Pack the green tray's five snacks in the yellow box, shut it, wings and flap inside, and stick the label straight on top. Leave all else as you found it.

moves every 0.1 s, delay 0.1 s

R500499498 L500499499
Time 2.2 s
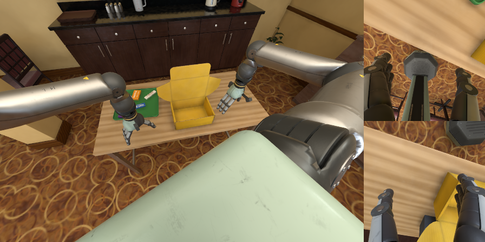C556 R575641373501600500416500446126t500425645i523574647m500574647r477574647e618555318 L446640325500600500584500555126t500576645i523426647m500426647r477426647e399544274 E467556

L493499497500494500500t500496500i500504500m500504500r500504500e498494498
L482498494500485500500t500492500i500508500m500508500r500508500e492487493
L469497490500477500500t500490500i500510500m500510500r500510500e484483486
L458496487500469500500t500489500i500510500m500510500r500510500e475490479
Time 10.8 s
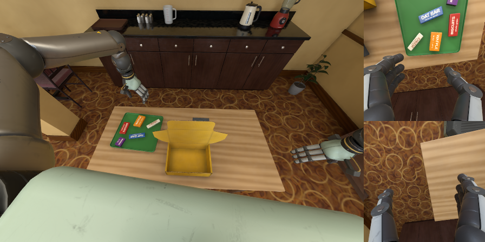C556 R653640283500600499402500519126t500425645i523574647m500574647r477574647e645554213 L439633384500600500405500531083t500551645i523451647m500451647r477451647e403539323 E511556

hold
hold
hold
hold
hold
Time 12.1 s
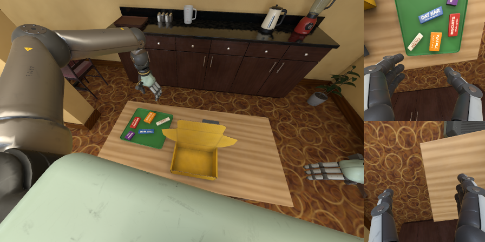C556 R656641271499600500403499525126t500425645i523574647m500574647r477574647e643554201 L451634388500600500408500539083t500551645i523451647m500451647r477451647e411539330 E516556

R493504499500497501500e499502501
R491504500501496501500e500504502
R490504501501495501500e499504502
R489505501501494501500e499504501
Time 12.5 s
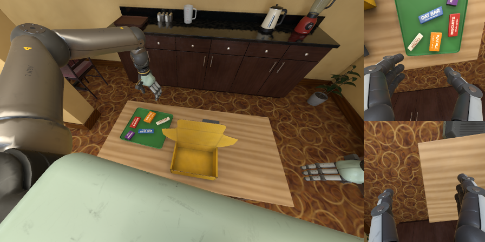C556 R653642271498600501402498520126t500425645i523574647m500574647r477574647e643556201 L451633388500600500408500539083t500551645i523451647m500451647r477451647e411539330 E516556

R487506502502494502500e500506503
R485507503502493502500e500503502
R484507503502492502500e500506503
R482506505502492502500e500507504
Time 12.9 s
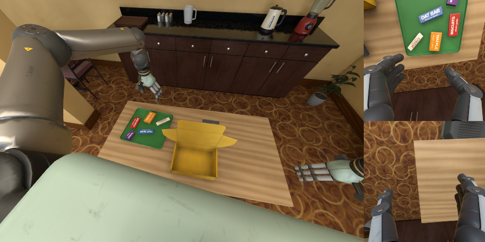C556 R647646273495600502401495510126t500425645i523574647m500574647r477574647e643560201 L451633388500600500408500539083t500551645i523451647m500451647r477451647e411539331 E516556

R480507507502491502500e500508505
R479507508503490502500e500509506
R478506510503489502500e500510508
R476505511503489502500e499513508
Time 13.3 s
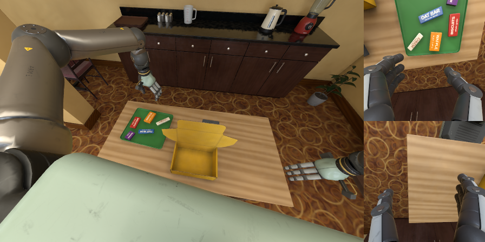C556 R639649277492600504400492496126t500425645i523574647m500574647r477574647e643563203 L451633388500600500408500539083t500551645i523451647m500451647r477451647e411539331 E516556

R474504513503488502500e499514510
R473505513503487502500e500512514
R473503515504486502500e500511514
R472502516504486501500e499513515
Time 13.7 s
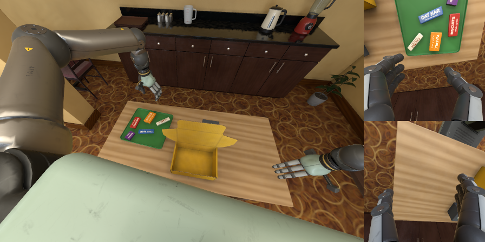C556 R629652283488599507403489478126t500425645i523574647m500574647r477574647e643567207 L451634388500600500408500539083t500551645i523451647m500451647r477451647e411539331 E516556

R472501516504486501500e499511518
R471499516504485501500e500507519
R473498515504484500500e500505520
R474497514504484499500e500503521
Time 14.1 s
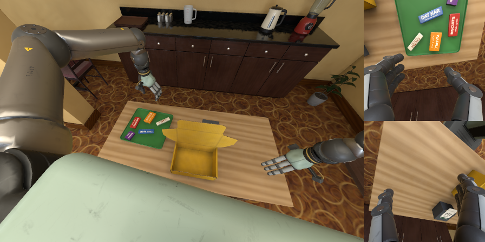C556 R617653290484598509411490456126t500425645i523574647m500574647r477574647e643571213 L451634388500600500408500539083t500551645i523451647m500451647r477451647e411539331 E516556

R475496514504485498500e500501522
R476495513503485498500e500501522
R477495512503484498500e499499524
R480494511503484497500e500496521
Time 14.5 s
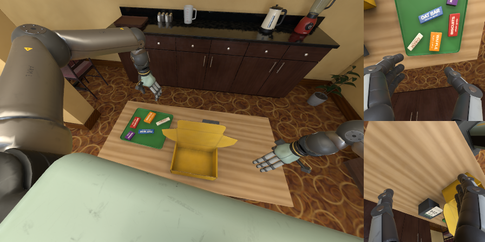C556 R606652297484598510423495436126t500425645i523574647m500574647r477574647e643571222 L451633388500600500408500539083t500551645i523451647m500451647r477451647e411539330 E516556

R482493509503485497500e500495519
R484493508503486496500e499493521
R486493507503486496500e499491520
R489493505502486496500e499490518
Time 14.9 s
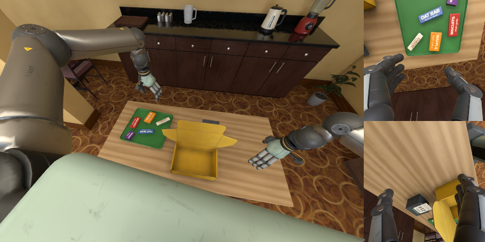C556 R598649301487598511440501420126t500425645i523574647m500574647r477574647e643568230 L451633388500600500408500539083t500551645i523451647m500451647r477451647e411539330 E516556

R491494504502487495500e499490517
R493494504502488495500e499489516
R495494503501489495500e499489515
R496493502501490495500e498489515
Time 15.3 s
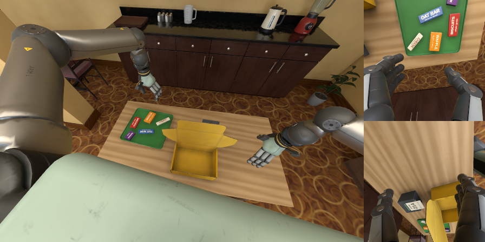C556 R594647304491599512458508410126t500425645i523574647m500574647r477574647e643563237 L451634388500600500408500539083t500551645i523451647m500451647r477451647e411539330 E516556

R497494502501491495500e499489512
R499494501501492496500e498489511
R500495500501493496500e499490508
R500495500501494496500e499490508
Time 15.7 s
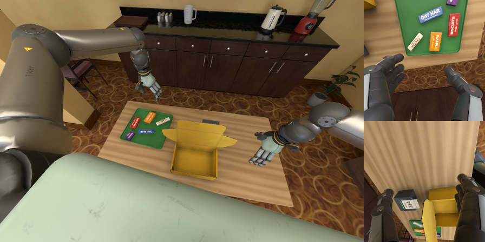C556 R593644305497599513472511405126t500425645i523574647m500574647r477574647e642559242 L451634388500600500408500539083t500551645i523451647m500451647r477451647e411539330 E516556

R501495500500494497500e499491507
R501496500500495497500e498492508
R501497499500497497500e499493506
R500497499500497498500
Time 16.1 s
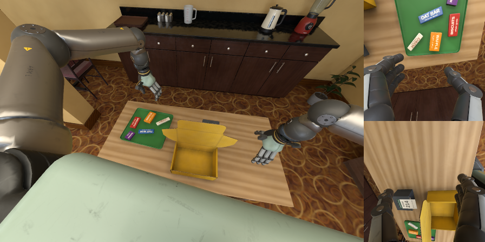C556 R594643305501599513481513403126t500425645i523574647m500574647r477574647e642554244 L451633388500600500408500539083t500551645i523451647m500451647r477451647e411539330 E516556

R500498499500498499500
hold
hold
hold
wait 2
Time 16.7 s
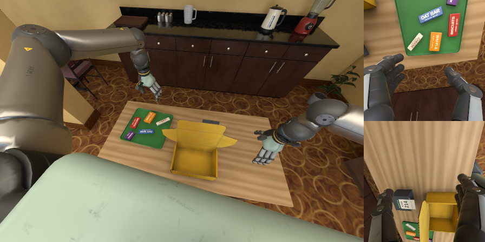C556 R594642305502599513484514402126t500425645i523574647m500574647r477574647e642554245 L451634388500600500408500539083t500551645i523451647m500451647r477451647e411539330 E516556

R499499498
hold
hold
R500499499 L496513500
L492528501
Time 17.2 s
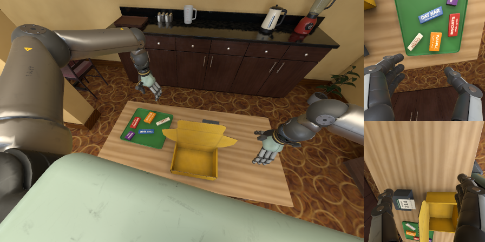C556 R594642305502599513484514402126t500425645i523574647m500574647r477574647e642554245 L451634388500600500408500539083t500551645i523451647m500451647r477451647e411539330 E516556

L488542502
L486549503
L485553503
L484554503501499500500
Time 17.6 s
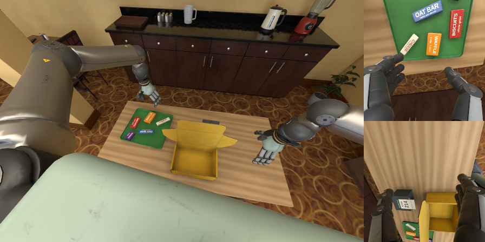C556 R594642305502599513484514402126t500425645i523574647m500574647r477574647e642553245 L446653390500600499408500539083t500551645i523451647m500451647r477451647e412548331 E516556

L485553503
L486549502
L489539501
L493525501
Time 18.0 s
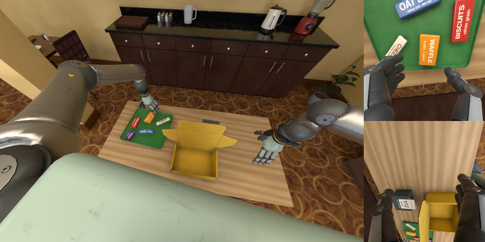C556 R594642305502599513484514402126t500425645i523574647m500574647r477574647e642553245 L440676391500600499407500538083t500551645i523451647m500451647r477451647e417562332 E516556

L496512500
hold
L499499499
hold
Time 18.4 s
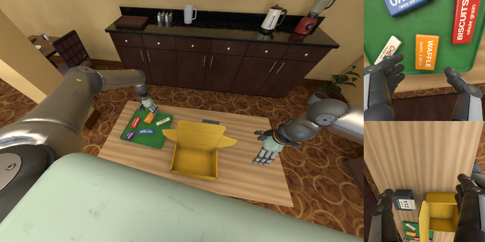C556 R594642305502599513484514402126t500425645i523574647m500574647r477574647e642553245 L438681392500600500408500538083t500551645i523451647m500451647r477451647e419567332 E516556

L500501498t500497500i500501500m500501500r500501500
L497511495t500494500i500505500m500505500r500505500e504504499
L493521491500499500500
L493523491i500505500m500505500r500505500
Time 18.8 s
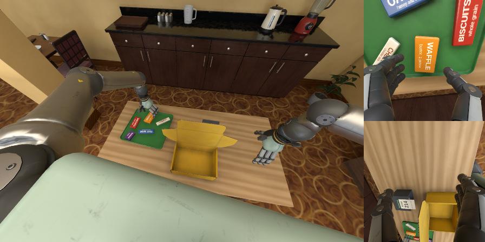C556 R594642305502599513484513402126t500425645i523574647m500574647r477574647e642553245 L437685390500600500407500538078t500548645i523453647m500453647r477453647e419567332 E516556

L495521494i500505500m500505500r500505500
L498517496i500505500m500505500r500505500
L499513497t500499500i500505500m500505500r500505500
L500507499t500498500i500505500m500505500r500505500
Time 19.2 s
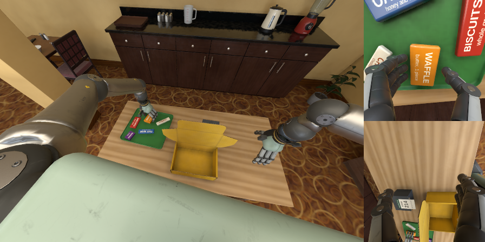C556 R594642305502599513484514402126t500425645i523574647m500574647r477574647e642553245 L436693388500600500407500537070t500546645i523458647m500458647r477458647e421573331 E516556

Lt500496500i500505500m500505500r500505500
Lt500495500i500505500m500505500r500505500
L499499499t500495500i500505500m500505500r500505500
L499500499t500495500i500505500m500505500r500505500
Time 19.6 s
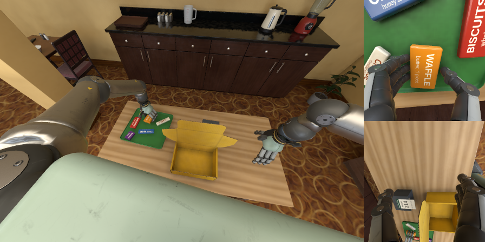C556 R594642305502599513484514402126t500425645i523574647m500574647r477574647e642553245 L436695389500600500407500537061t500542645i523464647m500464647r477464647e422575331 E516556

L500500498t500495500i500505500m500505500r500505500
Lt500499500i500505500m500505500r500505500
Lt500496500i500502500m500502500r500502500
Lt500488498i500505499m500505499r500505499
Lt500480496i500508498m500508498r500508498
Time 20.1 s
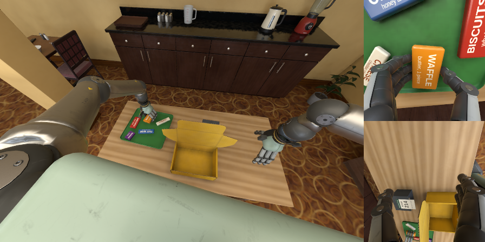C556 R594642305502599513484514402126t500425645i523574647m500574647r477574647e642553245 L436695389500600500407500537055t500540645i523468647m500468647r477468647e422575331 E516556

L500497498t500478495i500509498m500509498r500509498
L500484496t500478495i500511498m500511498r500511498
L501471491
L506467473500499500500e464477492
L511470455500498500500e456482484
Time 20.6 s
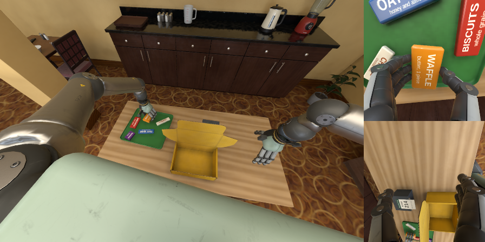C556 R594642305502599513484513402126t500425645i523574647m500574647r477574647e642553244 L436689387500600500407500537053t500538645i523468647m500468647r477468647e416570330 E516556

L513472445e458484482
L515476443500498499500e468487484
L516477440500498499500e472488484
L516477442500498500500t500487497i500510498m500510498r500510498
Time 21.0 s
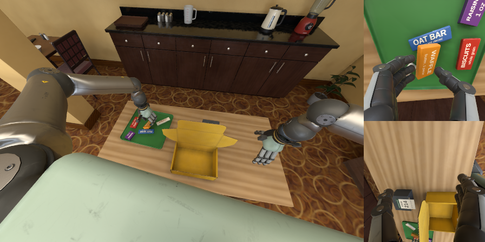C556 R594642305502599513484514402126t500425645i523574647m500574647r477574647e642553245 L442677366500600501406500535032t500525642i523476645m500476645r477476645e398563323 E516556

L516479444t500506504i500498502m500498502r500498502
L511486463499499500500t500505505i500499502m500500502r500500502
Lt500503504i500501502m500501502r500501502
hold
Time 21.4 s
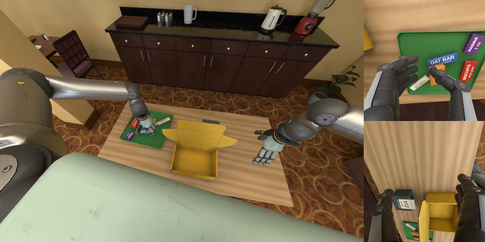C556 R594642306502599513484514402126t500425645i523574647m500574647r477574647e642553245 L448669345500600502405499533025t500521643i523479646m500479646r477479646e390559318 E516556

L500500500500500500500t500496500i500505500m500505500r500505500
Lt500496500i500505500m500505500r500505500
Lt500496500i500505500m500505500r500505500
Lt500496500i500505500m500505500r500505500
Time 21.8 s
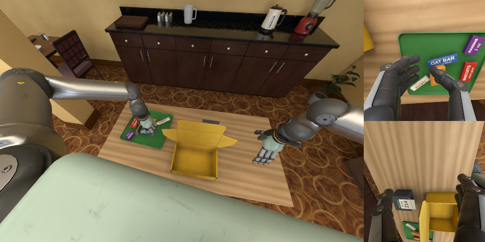C556 R594642305502599513484513402126t500425645i523574647m500574647r477574647e642553245 L448669344500600502405499532018t500519645i523483647m500483647r477483647e390559317 E516556

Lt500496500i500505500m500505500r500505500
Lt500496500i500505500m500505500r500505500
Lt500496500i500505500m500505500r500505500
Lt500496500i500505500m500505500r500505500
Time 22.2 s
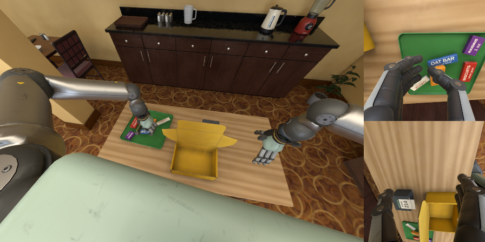C556 R594642305502599513484514402126t500425645i523574647m500574647r477574647e642553245 L448669344500600502405499532008t500515645i523489647m500489647r477489647e390559318 E516556

Lt500496501i500505500m500505500r500505500
L501501503500502500500t500502501i500495500m500495500r500495500
L505509515499509500500t500507500i500491500m500490500r500490500
L510517528498517500500t500510500i500487500m500487500r500487500
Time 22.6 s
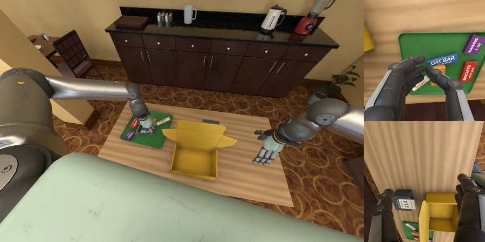C556 R594642305502599513484514402126t500425645i523574647m500574647r477574647e642553245 L448669345500600502406499533001t500511645i523493647m500493647r477493647e390560318 E516556

L515521540497525501500t500512500i500487500m500487500r500487500
L519522548498531501500t500512500i500487500m500488500r500488500
L522518552500533500500t500513500i500488500m500488500r500488500e552506524
L521512549502531499500t500513500i500488500m500488500r500488500e550504520
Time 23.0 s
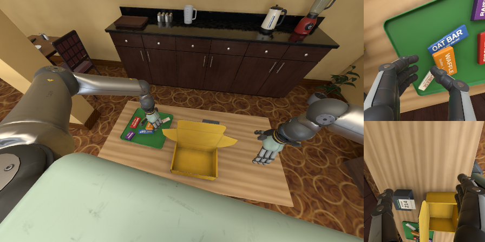C556 R594642306502599513484513402126t500425645i523574647m500574647r477574647e642553245 L454678361499600497423501564027t500523645i523478647m500478647r477478647e406564327 E516556

L517505539503522499500i500491500m500491500r500491500
L511503525502514499500
L504501512
L500499503501502500500
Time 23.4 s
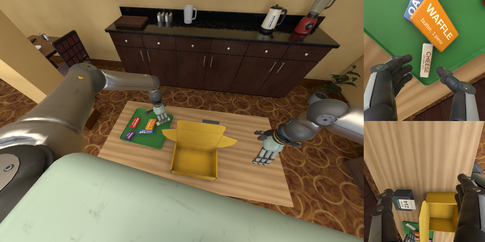C556 R594642305502599513484513402126t500425645i523574647m500574647r477574647e642553245 L462682379500600499450501586050t500534645i523467647m500467647r477467647e422565333 E516556

L499499499
hold
L500503499t500497500i500503500m500503500r500503500
L501512501t500494500i500505500m500505500r500505500
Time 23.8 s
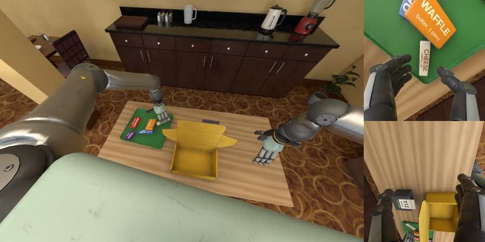C556 R594642305502599513484514402126t500425645i523574647m500574647r477574647e642553245 L462682380500600500451500587052t500535645i523466647m500466647r477466647e423565334 E516556

L501520502i500505500m500505500r500505500
L500522501t500494500i500506500m500506500r500506500
L500519500t500494500i500506500m500506500r500506500
L499515500501499500500t500494500i500506500m500506500r500506500
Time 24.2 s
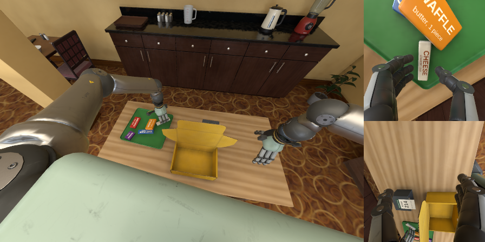C556 R594642305502599513484514402126t500425645i523574647m500574647r477574647e642553245 L462690380500600499451500587042t500530645i523471647m500471647r477471647e427571333 E516556

L499510499t500494500i500506500m500506500r500506500
L499505499t500494500i500506500m500506500r500506500
L500501500t500494500i500506500m500506500r500506500
L500500499t500494500i500506500m500506500r500506500
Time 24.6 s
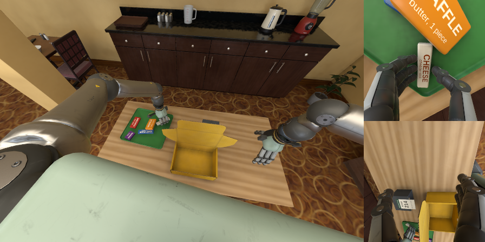C556 R594642305502599513484514402126t500425645i523574647m500574647r477574647e642553245 L462695381500600500450500587028t500524645i523478647m500478647r477478647e430574333 E516556

Lt500499500i500501500m500501500r500506500
L499501499t500493498i500503499m500503499r500503499
L499501499t500486494i500507497m500507497r500505497
Lt500479491i500511496m500510496r500509496
Lt500479491m500510496
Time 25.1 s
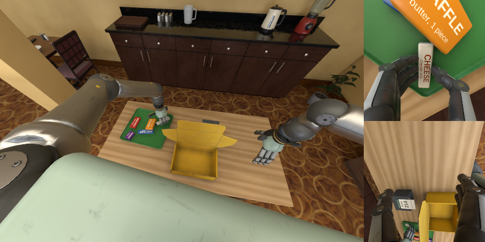C556 R594642305502599513484514402126t500425645i523574647m500574647r477574647e642553245 L462695381500600500450500587024t500522646i523480647m500481647r477481647e430574333 E516556

Lr500510497
hold
L499495498
L499482496
L496471489500499500500
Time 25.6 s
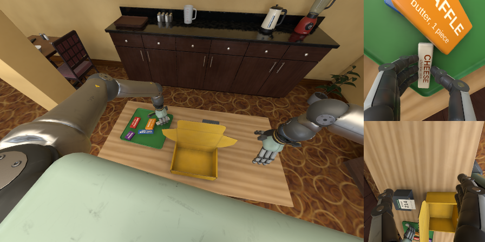C556 R594642305502599513484513402126t500425645i523574647m500574647r477574647e642553245 L462694380500600500450500587023t500521645i523480647m500481646r477481646e429574333 E516556

L490469471500496500500
L485472455500493500500e456478491
L483476446499492500500
L483478442499492499500
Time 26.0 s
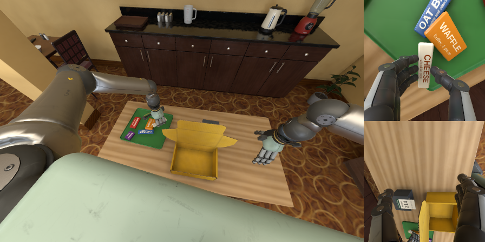C556 R594642305502599513484514402126t500425645i523574647m500574647r477574647e642553245 L458681367499600501444499583023t500521645i523480647m500481646r477481647e414565331 E516556

L484479441499492500500
L487479442499492500500
L494479441499492500500e474490484
L502479442499491500500
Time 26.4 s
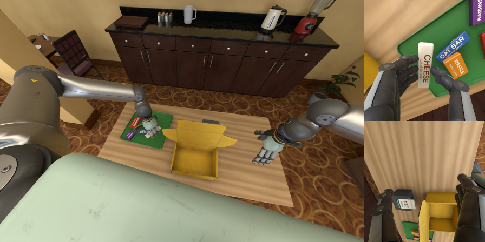C556 R594642305502599513484514402126t500425645i523574647m500574647r477574647e642553245 L452672342500600500435500576023t500521645i523480647m500481646r477481647e396560322 E516556

L513479442499491500500
L523481446500491501500
L534483452500491501500
L543485459500491500500e547503529
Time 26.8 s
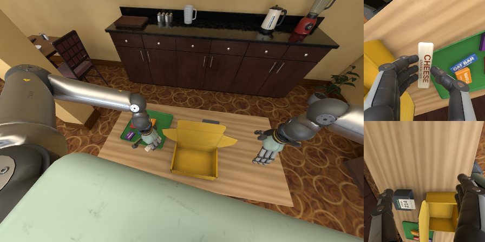C556 R594642306502599513484514402126t500425645i523574647m500574647r477574647e642553245 L460663318499600501425499566023t500521645i523480647m500481646r477481647e393558320 E516556

L549488464500492500500e562504532
L554492468500490500500e578498532
L556498474500485500500e582499525
L556505483501480499500e579497515
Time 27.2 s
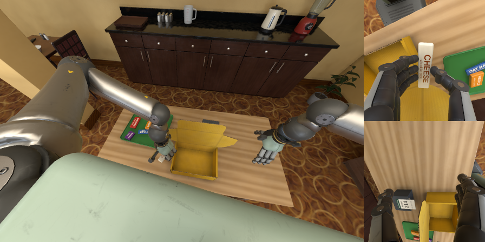C556 R594642305502599513484513402126t500425645i523574647m500574647r477574647e642553245 L482659304500600502416499554023t500521645i523480647m500481646r477481647e419559333 E516556

L555514494502475498500e569502506
L550522502502473498500e554514499
L534531503501481498500e531525495
L519538502501490498500e513533493
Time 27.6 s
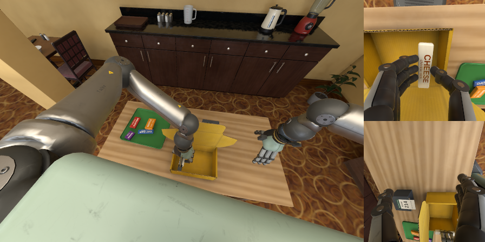C556 R594642305502599513484514402126t500425645i523574647m500574647r477574647e641553245 L504667302500600505402499522023t500521645i523480647m500481646r477481647e449561337 E516556

L506542501500496499500e501536492
L500543500500499499500e499533491
L498539500e498526492
L498532499e499520493
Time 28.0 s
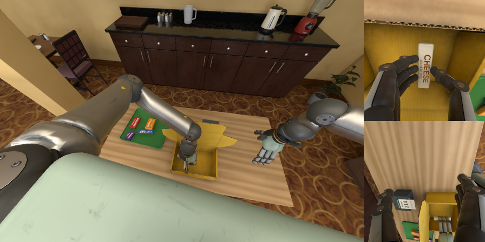C556 R594642305502599513484514402126t500425645i523574647m500574647r477574647e642553245 L508685303500600505401499516023t500521645i523480647m500481646r477481647e453576334 E516556

L499523499
L499514499
L498506500
hold
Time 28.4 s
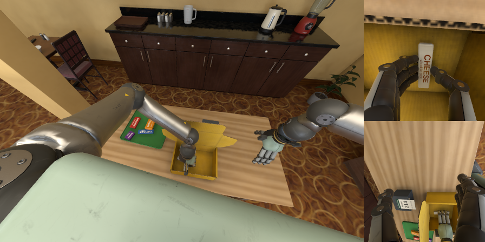C556 R594642305502599513484514402126t500425645i523574647m500574647r477574647e641553245 L507695303500600505401500516023t500521645i523480647m500481646r477481647e453583331 E516556

hold
hold
Lt500487496i500507498m500507498r500507498
L499498499t500497499i500502499m500502499r500502499
Lt500501500i500499500m500499500r500499500
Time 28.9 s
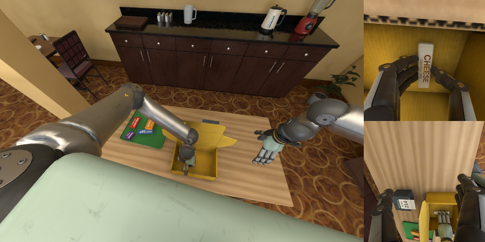C556 R594642305502599513484514402126t500425645i523574647m500574647r477574647e641553245 L507695303501600505401500516023t500521645i523480647m500481646r477481647e453583331 E516556

L499498500
L499498500t500500499i500499500m500499500r500499500
L499496499t500501500i500499500m500499500r500499500
L499485499t500503500i500496500m500496500r500496500
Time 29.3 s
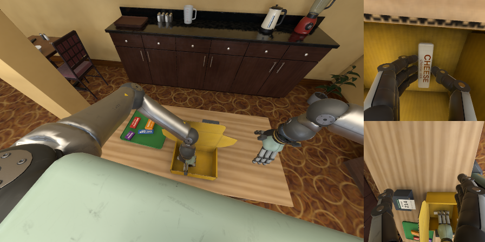C556 R594642305502599513484514402126t500425645i523574647m500574647r477574647e641553245 L507694303501600505401500516027t500523645i523478647m500479647r477480647e453582331 E516556

L499472499t500508500i500493500m500493500r500492500
L499459500t500511500i500491500m500490500r500490500e499475509
L496452499t500512500i500489500m500489500r500488500e498470509
L485453502t500512500i500489500m500488500r500488500e486468509
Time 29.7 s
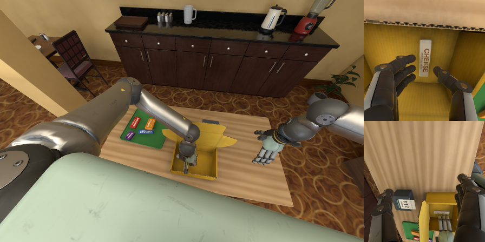C556 R594642305502599513484513402126t500425645i523574647m500574647r477574647e641553245 L507683303501600505401500516039t500529645i523472647m500473647r477473647e452576334 E516556

L472461505t500512500i500488500m500488500r500488500e470471508
L457477508498499501500t500512500i500488500m500488500r500488500e453479504
L444491511t500513500i500488500m500488500r500488500e437487498
L439498512498500500500e430489490
